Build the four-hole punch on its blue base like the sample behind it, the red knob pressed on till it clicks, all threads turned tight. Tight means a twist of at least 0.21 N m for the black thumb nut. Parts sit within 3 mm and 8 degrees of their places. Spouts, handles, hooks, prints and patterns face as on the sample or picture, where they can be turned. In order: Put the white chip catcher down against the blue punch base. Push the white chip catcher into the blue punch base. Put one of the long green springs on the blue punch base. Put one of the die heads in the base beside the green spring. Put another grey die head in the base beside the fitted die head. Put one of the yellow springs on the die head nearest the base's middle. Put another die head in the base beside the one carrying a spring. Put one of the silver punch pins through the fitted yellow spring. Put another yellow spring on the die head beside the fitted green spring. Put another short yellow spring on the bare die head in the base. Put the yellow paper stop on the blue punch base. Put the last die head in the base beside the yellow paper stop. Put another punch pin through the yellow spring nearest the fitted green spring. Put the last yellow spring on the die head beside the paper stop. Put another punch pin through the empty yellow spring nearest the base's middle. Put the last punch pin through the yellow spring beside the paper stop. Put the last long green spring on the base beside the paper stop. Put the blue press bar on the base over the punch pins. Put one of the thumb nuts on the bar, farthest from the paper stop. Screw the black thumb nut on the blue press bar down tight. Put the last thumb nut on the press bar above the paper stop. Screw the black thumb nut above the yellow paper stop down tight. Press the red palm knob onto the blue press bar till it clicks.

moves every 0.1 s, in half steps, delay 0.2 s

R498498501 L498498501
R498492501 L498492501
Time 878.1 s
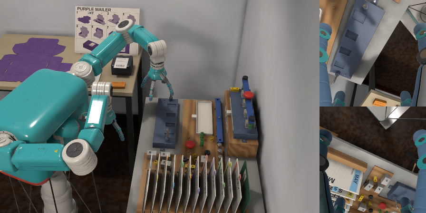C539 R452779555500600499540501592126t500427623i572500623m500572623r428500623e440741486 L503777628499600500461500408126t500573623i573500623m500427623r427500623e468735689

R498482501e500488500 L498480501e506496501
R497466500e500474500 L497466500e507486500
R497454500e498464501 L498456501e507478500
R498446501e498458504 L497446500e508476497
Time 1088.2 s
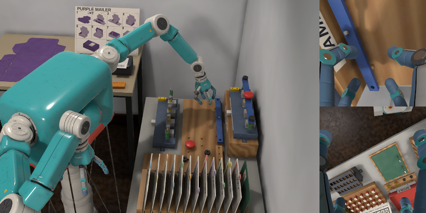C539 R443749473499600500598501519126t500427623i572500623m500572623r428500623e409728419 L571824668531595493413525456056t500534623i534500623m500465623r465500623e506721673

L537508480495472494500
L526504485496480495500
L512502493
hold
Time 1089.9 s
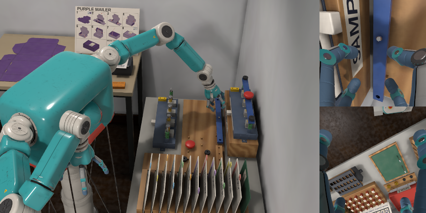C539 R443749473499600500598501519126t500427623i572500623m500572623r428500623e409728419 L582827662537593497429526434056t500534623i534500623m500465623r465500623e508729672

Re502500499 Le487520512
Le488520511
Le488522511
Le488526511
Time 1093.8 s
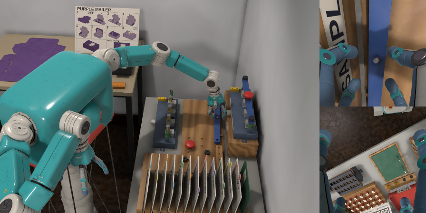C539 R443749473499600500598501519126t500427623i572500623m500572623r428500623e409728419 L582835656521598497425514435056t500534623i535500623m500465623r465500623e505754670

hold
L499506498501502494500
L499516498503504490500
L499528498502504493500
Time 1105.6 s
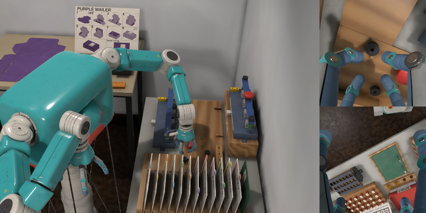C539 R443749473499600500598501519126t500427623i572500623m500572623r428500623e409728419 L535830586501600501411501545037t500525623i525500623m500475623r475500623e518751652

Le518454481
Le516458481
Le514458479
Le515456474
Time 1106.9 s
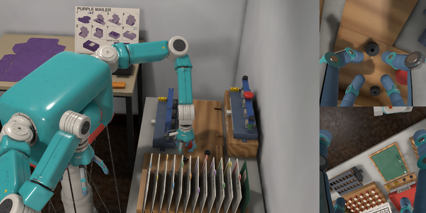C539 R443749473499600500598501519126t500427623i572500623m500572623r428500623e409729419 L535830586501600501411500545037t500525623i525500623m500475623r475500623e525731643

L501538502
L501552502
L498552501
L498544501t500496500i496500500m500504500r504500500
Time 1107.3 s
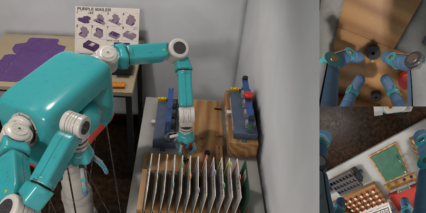C539 R443749473499600500598501519126t500427623i572500623m500572623r428500623e409729419 L535836586500600500411500546037t500525623i525500623m500475623r475500623e525737641

L498532501t500495500r505500500
L500518500t500495500i496500500m500504500r505500500
L500506500t500495500i496500500m500505500r505500500
L498500501t500495500i496500500r505500500
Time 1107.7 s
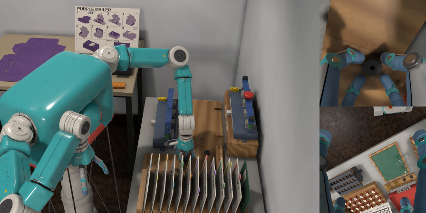C539 R443749473499600500598501519126t500427623i572500623m500572623r428500623e409729419 L535845586500600500411500546030t500521623i523500623m500478623r478500623e525742638

Lt500497500i496500500m500505500r505500500e502496493
Lt500501500i495500500m500500499r501500500
Lt500495498i495500498m500506497r506500497
Lt500488494i486500493m500515493r516500492
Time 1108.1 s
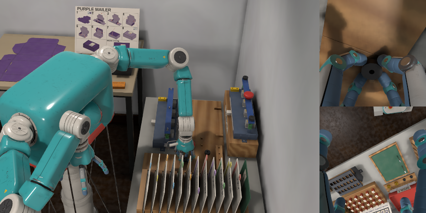C539 R443749473499600500598501519126t500427623i572500623m500572623r428500623e409729419 L535846586500600500411500546025t500518624i520500623m500480624r481500624e525742638

Lt500486493i483500491m500518491r519500490
hold
L500494500t500488494m500517492
L500486500
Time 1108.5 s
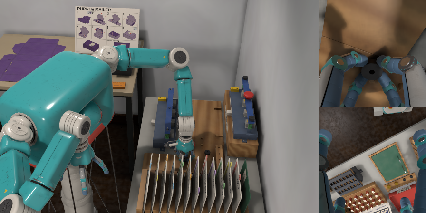C539 R443749473499600500598501519126t500427623i572500623m500572623r428500623e409729419 L535846587500600500411500546021t500516623i518500623m500481622r483500623e525742638

L497472502
L490454513498494501500
L481438524498488501500
L470430540500482500500
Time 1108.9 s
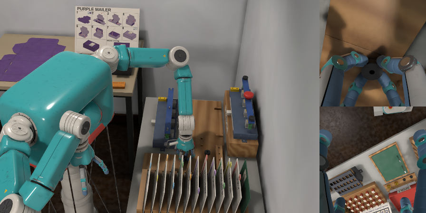C539 R443749473499600500598501519126t500427623i572500623m500572623r428500623e409729419 L535842587500600500411500545021t500516623i518500623m500482622r483500623e525738641

L460428553500478500500
L458428557500476500500
L456430558501476502500
L458428557501476502500t500487493i482500490m500519491r519500490
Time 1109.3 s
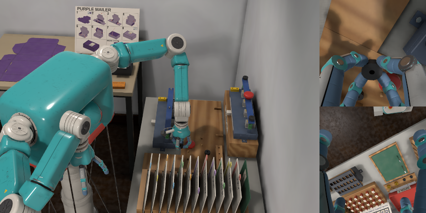C539 R443749473499600500598501519126t500427623i572500623m500572623r428500623e409729419 L528827596500600499405500532021t500516623i518500623m500482622r483500623e519727655

L458430554500476500500t500485492i480500488m500521489r521500488
L462442549500480500500t500483491i478500487m500523487r524500486
L468458541501484502500t500486493i481500490m500520490r520500489
L482486523501490502500t500489494i485500492m500516492r517500491
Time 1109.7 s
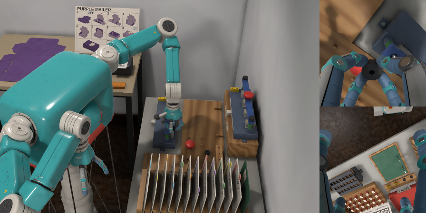C539 R443749473499600500598501519126t500427623i572500623m500572623r428500623e409729419 L519812608500600499401500514021t500516623i517500622m500482622r483500623e508717670

L494508509500496500500
L498512501
hold
hold
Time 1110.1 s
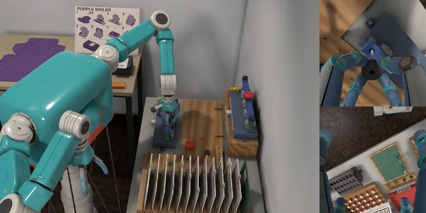C539 R443749473499600500598501519126t500427623i572500623m500572623r428500623e409729419 L516810613500600500400500508021t500516623i518500622m500482623r483500623e505716672

hold
L500504500e505498496
L500512500e508502494
L500516500e510506490
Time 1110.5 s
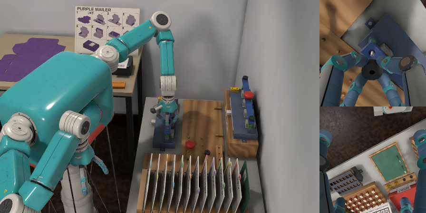C539 R443749473499600500598501519126t500427623i572500623m500572623r428500623e409729419 L515811613500600500400500508021t500516623i518500622m500482623r483500623e506716672

L498518501
L498518501503500500500
L500518503
L498516501
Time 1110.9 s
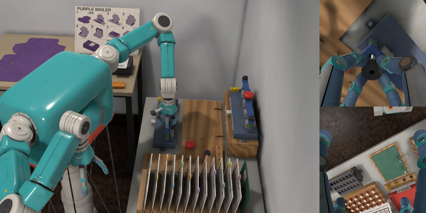C539 R443749473499600500598501519126t500427623i572500623m500572623r428500623e409729419 L515815613500600500400500508021t500516623i518500622m500482623r483500623e508718670

L498514501
L498512501
L500510500
L500506500
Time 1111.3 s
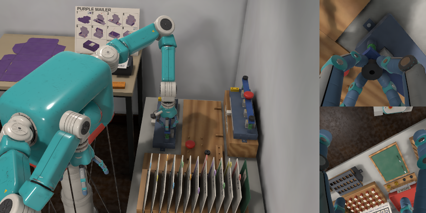C539 R443749473499600500598501519126t500427623i572500623m500572623r428500623e409729419 L515819613499600501400499508021t500516623i518500622m500482623r483500623e510720669

hold
Lt500487493i482501490m499518491r518501490
Lt500485493i479501489m499520490r521501489
L498500501500508500500t500484491i478501487m499522488r522501487
L498500501500542500500r522501487
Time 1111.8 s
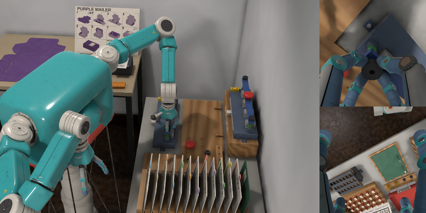C539 R443749473499600500598501519126t500427623i572500623m500572623r428500623e409729419 L515820613500600501400499508021t500516623i518500622m500482622r484500622e510721668

L498500501500580500500i478501488m500521489r522501488
L498500501500600500500t500485492i479501488r521501488
L498500501500604500500
L498500501501602502500e507490490
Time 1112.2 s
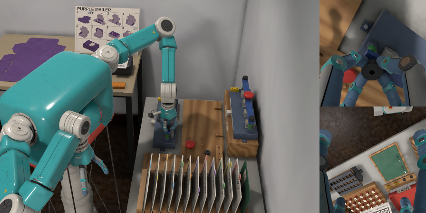C539 R443749473499600500598501519126t500427623i572500623m500572623r428500623e409729419 L515820613500600501412500547020t500516622i518500622m500482622r484500622e510720668

L498500501501604502500
L498500501501604502500
L498500501501604502500
L497500500501604502500
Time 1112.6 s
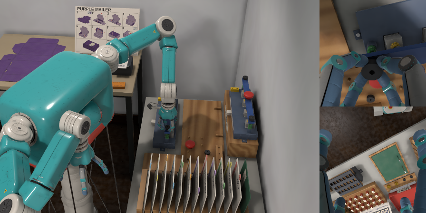C539 R443749473499600500598501519126t500427623i572500623m500572623r428500623e409729419 L516820613500600501470499595020t500516622i518500622m500482622r484500622e511718667

L496500501500604500500
L497500502500602500500e506490488
L497500502501602502500
L497500502501604502500
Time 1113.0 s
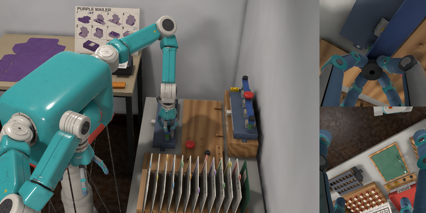C539 R443749473499600500598501519126t500427623i572500623m500572623r428500623e409729419 L516820613500600500545499589020t500516623i517500622m500482622r484500622e512717665

L497500502501604502500
L497500502501602502500
L497500502501604502500
L497500502501604502500e502502499
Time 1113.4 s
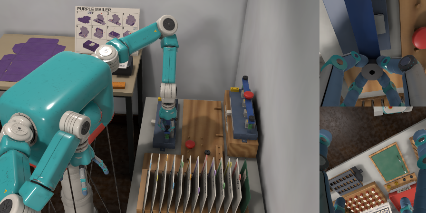C539 R443749473499600500598501519126t500427623i572500623m500572623r428500623e409729419 L516820613500600501595500532020t500516623i518500622m500482622r484500622e513715664

L497500502500602500500
L498500504500602500500i479501488r521501488e498504504
L498500504501602502500i479501488r521501488
L498500504501604502500i479501488r521501488
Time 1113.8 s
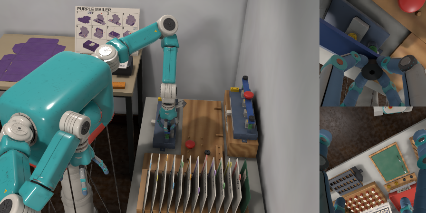C539 R443749473499600500598501519126t500427623i572500623m500572623r428500623e409729419 L516820613500600500590500457020t500516623i518500622m500482622r484500622e513715664

L498500504500598500500i479501489m500520490r521501489
L498500504502580499500i479501489r521501489
L498500504502558499500i479501489r521501489
L498500504500548500500i479501488r521501488
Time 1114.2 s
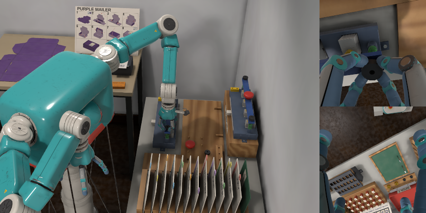C539 R443749473499600500598501519126t500427623i572500623m500572623r428500623e409729419 L515820613500600500537500407020t500516623i518500622m500482622r484500622e513714663

L498502501501546502500i480501489m500519490r520501489e514480475
L500500503501536502500t500493497i490501496m500510496r510501496e519468458
L500500503500518500500t500501500i500500501m500501500r500500501
Lt500502500i501500500m500499500r499500500e506492485
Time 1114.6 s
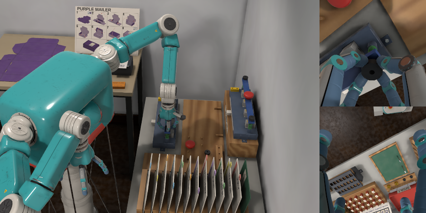C539 R443749473499600500598501519126t500427623i572500623m500572623r428500623e409729419 L515820613500600501502501400021t500516623i518500622m500482622r484500622e515710658

Lt500503500i503500500m500498500r498500500
Lt500503499i503500499m500496499r496500499
Lt500503500i504500500m500496500
Li502500500m500498500r497500500
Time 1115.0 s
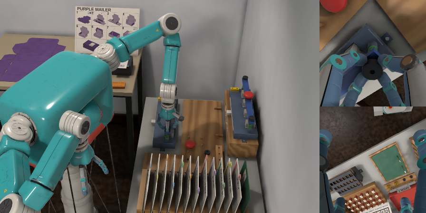C539 R443749473499600500598501519126t500427623i572500623m500572623r428500623e409729419 L515821613500600501497501400026t500520623i520500623m500480623r481500623e516709656

Lt500502500m500498500r497500500
L498496501500472500500t500502500i501500500m500499500e491516522
L498496501500426500500e483536538
L500498503500398500500m500499501r499500501
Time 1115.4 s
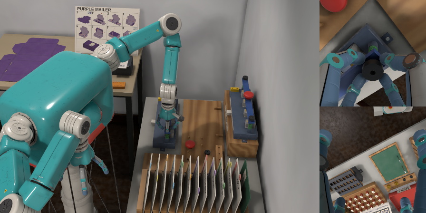C539 R443749473499600500598501519126t500427623i572500623m500572623r428500623e409729419 L515821613500600501500501400032t500522623i523500623m500477622r478500623e515710658

L500498503499392498500r499500501
L500496500500392497500
L499496498500390500500
L500498500500390500500
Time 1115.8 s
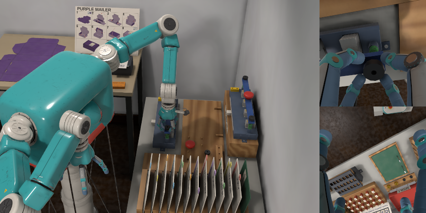C539 R443749473499600500598501519126t500427623i572500623m500572623r428500623e409729419 L515821613500600501568501427034t500524623i524500623m500476623r476500623e513715663

L500498503499390498500
L498496501499390498500
L497496500500390500500e498506504
L499498498500390500500
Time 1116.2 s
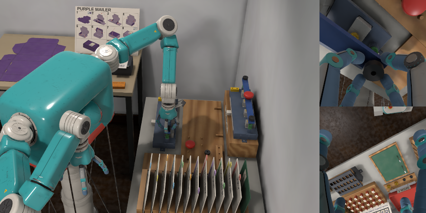C539 R443749473499600500598501519126t500427623i572500623m500572623r428500623e409729419 L516821613500600500600500502034t500524623i524500623m500476623r476500623e511718666

L500498500499390498500
L500498503499390498500
L498498501500392500500e500504500
L500496500500390500500
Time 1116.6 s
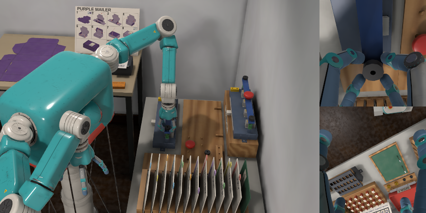C539 R443749473499600500598501519126t500427623i572500623m500572623r428500623e409729419 L516820613500600500565500576034t500524623i524500623m500476623r476500623e511719667

L500496500500390500500
L498498501500390500500
L498498501499390498500
L498496501499390498500
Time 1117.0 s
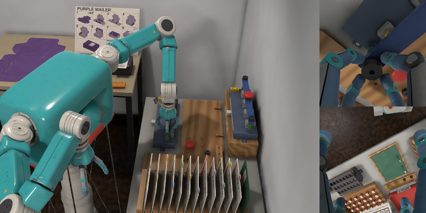C539 R443749473499600500598501519126t500427623i572500623m500572623r428500623e409729419 L516820613499600501488499599034t500524623i524500623m500476623r476500623e510720668

L500496500500390500500e500502500
L500498500500390500500
L499498498499390498500
L498498501499390498500
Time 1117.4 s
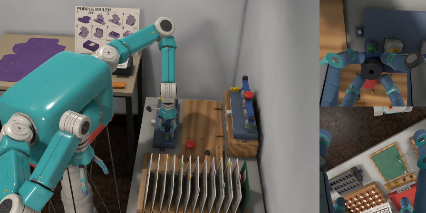C539 R443749473499600500598501519126t500427623i572500623m500572623r428500623e409728419 L516820613499600501418499558034t500524623i524500623m500476623r476500623e510721669

L498498501500390500500
L498498501500390500500
L500496500499390498500m500501500r501500500e498500501
L500496500499390498500t500496501i496500501m500505500r506500500
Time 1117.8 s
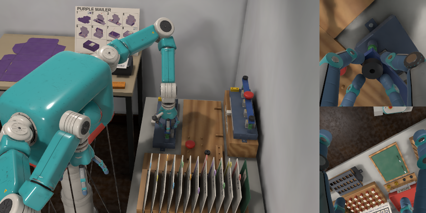C539 R443749473499600500598501519126t500427623i572500623m500572623r428500623e409729419 L516820613499600501402500478034t500524623i524500623m500476623r476500623e509723670

L500496500500390500500m500505500
L498498501500420500500t500495500i495500500m500506500r506500500
L498498501500464500500t500498500i494500500m500506500r506500500
L498498501500520500500t500499499i494500499m500506499r501500499
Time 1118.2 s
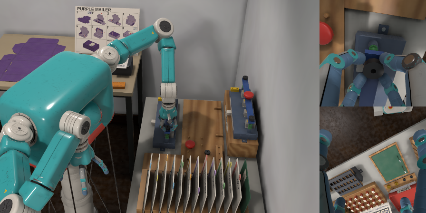C539 R443749473499600500598501519126t500427623i572500623m500572623r428500623e409729419 L516820613499600501448500415028t500521624i521500624m500480623r480500624e508724671

L500498500500572500500t500497499i497500499m500503499r504500499
L500498500500600500500t500490496i489500494m500511494r513500494
L498498501500608500500t500485493i481500490m500518490r521500489e504492495
L498498501500610500500t500487494i483500492m500516492r518500491
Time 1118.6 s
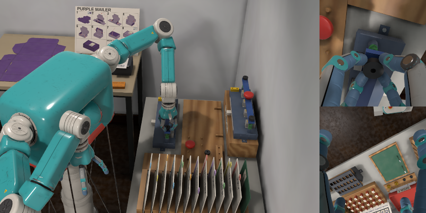C539 R443749473499600500598501519126t500427623i572500623m500572623r428500623e409729419 L516820613499600501427500432025t500520624i519500624m500482624r481500624e508724671

L497498500500610500500i483500491
L497496500501608502500m500516492
L498496501501608502500t500487494i482500491r517500491e505490494
L498498501500608500500i481500490m500518490r519500490
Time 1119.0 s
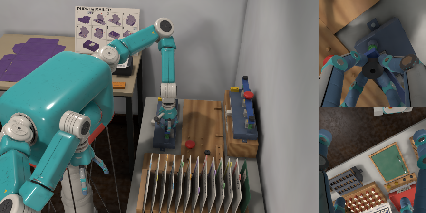C539 R443749473499600500598501519126t500427623i572500623m500572623r428500623e409729419 L516820613500600500400500508022t500519623i518500623m500483623r483500623e509723670

L497498502500610500500t500485493i479500489m500520489r521500489
L497496502500610500500t500484492i478500488m500521488r522500488
L497496502501608502500i477500487m500522487r523500487e506490491
L497496502503608500500
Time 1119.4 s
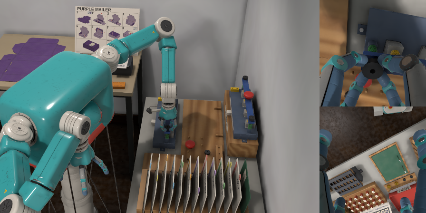C539 R443749473499600500598501519126t500427623i572500623m500572623r428500623e409729419 L516820613500600500438500579021t500518623i518500623m500483623r483500623e510721669

L498496504502610499500
L498496504500608500500
L498496504501608502500
L498496504501608502500
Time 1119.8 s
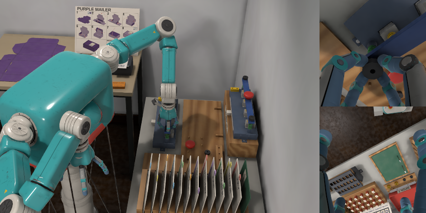C539 R443749473499600500598501519126t500427623i572500623m500572623r428500623e409729419 L516820613500600500516500599021t500518623i518500623m500483623r483500623e510720667

L498496504500608500500e504486492
L498496504502608499500
L500498503502610499500
L501496504501610502500
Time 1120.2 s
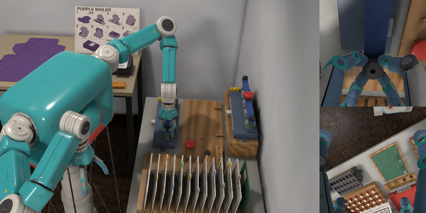C539 R443749473499600500598501519126t500427623i572500623m500572623r428500623e409728419 L516820613500600500583500555021t500518623i518500623m500483623r483500623e512718666

L501496504501608502500
L500498503502608499500
L500496503500608500500
L501496502500608500500e504486492
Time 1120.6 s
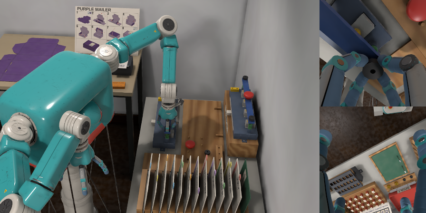C539 R443749473499600500598501519126t500427623i572500623m500572623r428500623e409728419 L515820613499600501597501476021t500518623i518500623m500484623r483500623e512716665

L501498502500610500500
L501496502500610500500
L501496502500608500500t500485492i479500488m500521488r522500487e506486488
L501496502502582499500t500493497i489500495m500510495r511500495
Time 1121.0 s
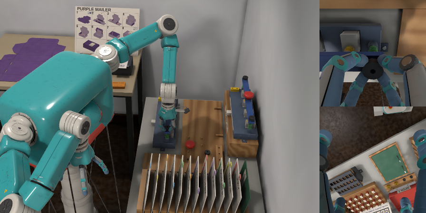C539 R443749473499600500598501519126t500427623i572500623m500572623r428500623e409729419 L515820613499600501548501412021t500518623i518500623m500484623r483500623e513714663

L501496502502538499500t500501500i500500501m500500501r500500501e506490485
Lt500501500i502500500m500499500r499500500
Lt500502500i503500500m500497500r498500500
Lt500503499i503500499m500497499r497500499
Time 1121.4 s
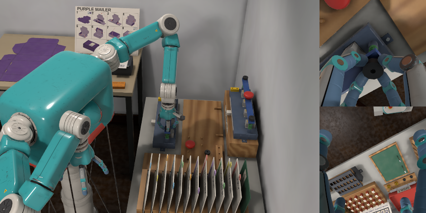C539 R443749473499600500598501519126t500427623i572500623m500572623r428500623e409729419 L516820613500600501502501400024t500520624i519500624m500482624r481500624e514712660

Lt500504499i504500499m500494499r495500499
Lt500503500i503500500m500495500r495500499
Lt500501500r497500499
L497498500r499500500
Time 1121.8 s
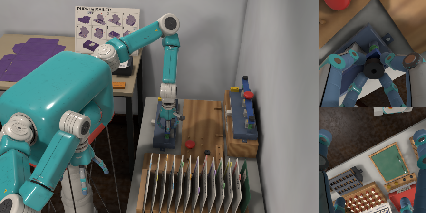C539 R443749473499600500598501519126t500427623i572500623m500572623r428500623e409729419 L516820613500600501502501400032t500524623i522500623m500478623r477500623e514712660

L497500500i501500500
hold
hold
L498498501500492500500
